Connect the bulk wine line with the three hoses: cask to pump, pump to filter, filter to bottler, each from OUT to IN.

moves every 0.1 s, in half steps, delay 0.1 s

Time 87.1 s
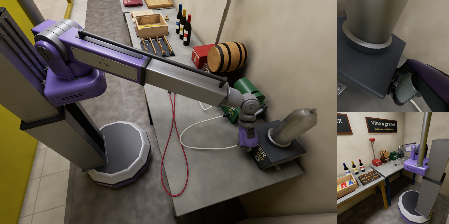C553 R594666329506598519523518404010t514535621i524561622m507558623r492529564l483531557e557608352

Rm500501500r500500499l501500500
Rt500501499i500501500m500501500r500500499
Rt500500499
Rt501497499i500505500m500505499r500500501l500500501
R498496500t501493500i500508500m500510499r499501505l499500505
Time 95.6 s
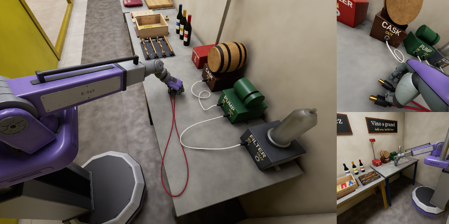C553 R516672418501600510599500487028t515526622i524569623m506569622r492531578l482532570e471615396

Rm500500501
hold
Rm500501501
hold
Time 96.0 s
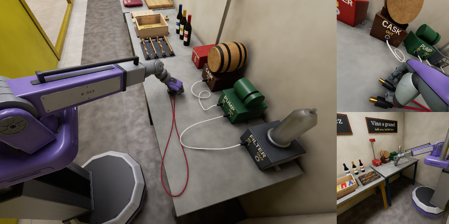C553 R516673418501600510599500487028t515526622i524569623m507568623r492531578l482532570e471616396

Rt500503500i500499500m500497500
Rt500504500i500497500m500496500
Rt500504500m500495500
Rt500504500i500497500m500495500
Rt500504500i500497500m500495500
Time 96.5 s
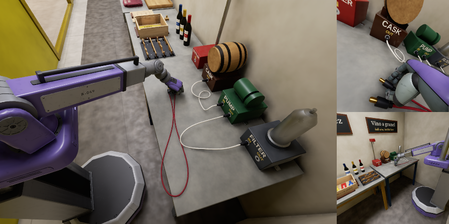C553 R516673418502600509599500487021t515530622i524566623m507565623r492531578l482532570e471616396

Rt500504500i500497500m500495500
Rt500504500i500497500m500495500
Rt500499500i500496500m500495500
Rm499500500
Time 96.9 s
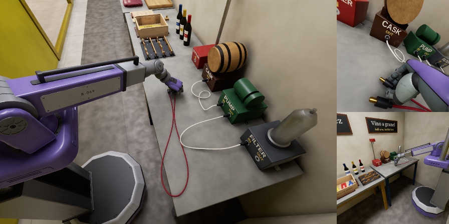C553 R516672418502600509599500487015t515532622i524563623m507562623r492531578l482532570e471616396

Rt500505499i499500500m499497499
Rt501513496i499499500m499495498r500499496l501500498
Rt502518494i499495499m500492497l501499496
R500494498t502517494i499493498m500491496r500499496
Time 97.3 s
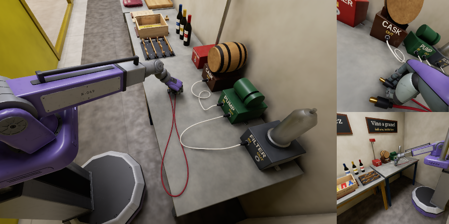C553 R516672418502600510599500487013t515534622i523563623m506561623r492531577l482532569e471616396

R500478498i499491498m500490496r500499496l501499496
R504458492500502500500t501513495i499493498m499491496r500499496l501500496
R512442482500508498500t501511496i499494498m499492497r500499496
R529440462500516496500i499495499r500499496l501500496
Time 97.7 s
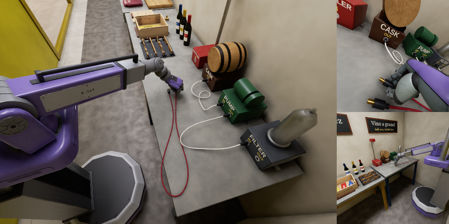C553 R516667418502600509599500486012t515534622i524562623m506561623r492530572l483531563e471612395

R549450441500526494500m500493498r500499496l501500496
R563464423498534492500t502513496r500499496
R571472413496538492500t502514495i499494499m500492497r500499496l500500497
R571476407496540490500t502516494i499493498m499491496r500500496
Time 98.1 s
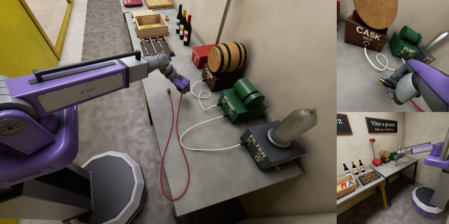C553 R526658406507599508595496468012t515534622i524562623m507560623r492529568l484531559e476605391

R569482405496540490500t502517494r500500496
R565488401496538492500
R561492399496534492500r500500497
R557496395494532492500
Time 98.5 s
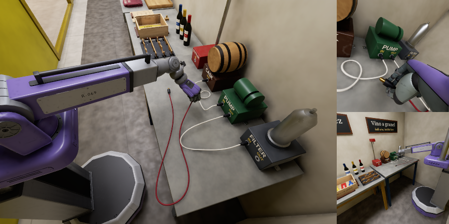C553 R540655387514599503583490445012t515534622i524562623m506560623r492528565l483531557e487604384

R553500393494532492500
R551504391494532494500
R551504391494530494500
R551504391494530494500
